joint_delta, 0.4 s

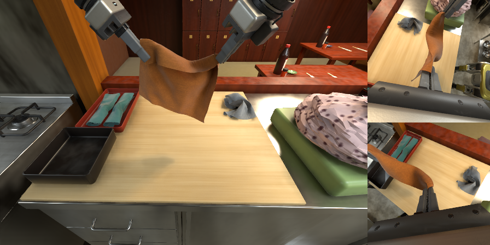R joints 125 39 -103 95 111 -65 13, 514 -95 297, 41 38 -83, 68 -73 0, 2. L joints 122 34 -108 72 142 -75 -51, 523 97 297, 5 -59 -81, -100 -8 0, 2. Torso joints 474. Base. Head 0 40. Camera 125 0 415, 77 0 -64, 0 -100 0

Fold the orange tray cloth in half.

R461472484415506519432501 L463467478453478558533501 B500500500
